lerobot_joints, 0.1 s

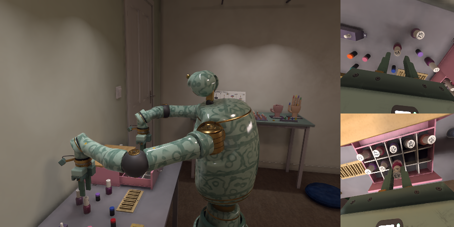R joints 96 21 -84 104 124 -116 -59, 458 -41 137, 0 0 -100, 1 -100 0, 20. L joints 92 43 -80 73 119 -112 -114, 603 323 110, 0 1 -100, 1 -100 -1, 37. Torso joints 251. Base. Camera 97 1113 661, 17 -96 -23, -98 -18 1
{"right_j1.pos": 96.1, "right_j2.pos": 20.6, "right_j3.pos": -84.4, "right_j4.pos": 103.9, "right_j5.pos": 124.4, "right_j6.pos": -115.9, "right_j7.pos": -58.8, "right_grip.pos": 18, "left_j1.pos": 92.3, "left_j2.pos": 43.3, "left_j3.pos": -79.9, "left_j4.pos": 72.8, "left_j5.pos": 118.7, "left_j6.pos": -112.0, "left_j7.pos": -113.8, "left_grip.pos": 33, "t1.pos": 251.5, "forward.pos": 0.0, "left.pos": 0.0, "turn_left.pos": 0.0}

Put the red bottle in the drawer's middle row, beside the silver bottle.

{"right_j1.pos": 95.6, "right_j2.pos": 20.6, "right_j3.pos": -84.5, "right_j4.pos": 103.9, "right_j5.pos": 123.8, "right_j6.pos": -115.8, "right_j7.pos": -59.0, "right_grip.pos": 0, "left_j1.pos": 92.2, "left_j2.pos": 43.3, "left_j3.pos": -79.9, "left_j4.pos": 72.7, "left_j5.pos": 118.7, "left_j6.pos": -112.0, "left_j7.pos": -113.9, "left_grip.pos": 33, "t1.pos": 251.5, "forward.pos": -0.1, "left.pos": 0.0, "turn_left.pos": 0.0}
